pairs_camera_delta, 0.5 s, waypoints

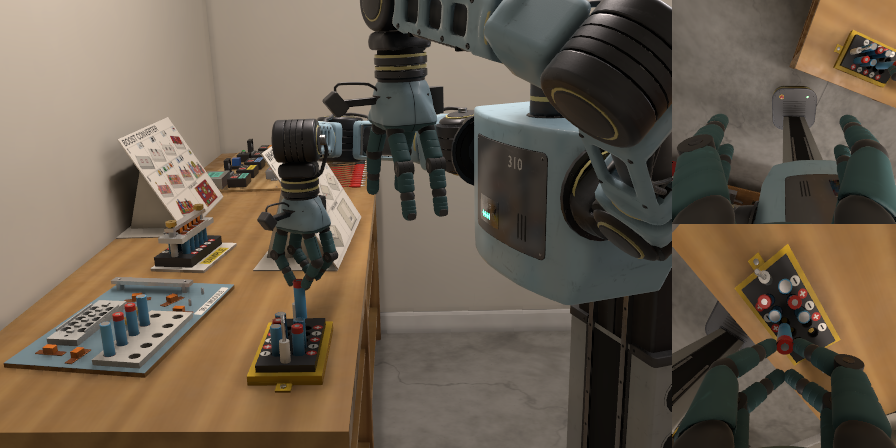R -48 84 1153, 6 96 27, -78 -13 61, 13, tips 19 -14 131, 19 16 131, -19 7 128, -19 -6 128. L 81 -36 844, 6 96 28, -26 -25 93, 112, tips 19 66 131, 19 -66 131, -19 -66 131, -19 66 131. Base. Camera 1390, -5 -96 -28

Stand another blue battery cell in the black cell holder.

R: position x=+3 y=+51 z=+15 rotation rx=-0.1 ry=+0.0 rz=+0.0 grip=-13 thumb thumb_x=+0 thumb_y=+8 thumb_z=-2 index index_x=+0 index_y=-13 index_z=-5 middle middle_x=+0 middle_y=-4 middle_z=-1 ring ring_x=+0 ring_y=+3 ring_z=-1 | L: position x=+0 y=+0 z=+0 | base forward=+0 left=+0 turn_left=+0.0
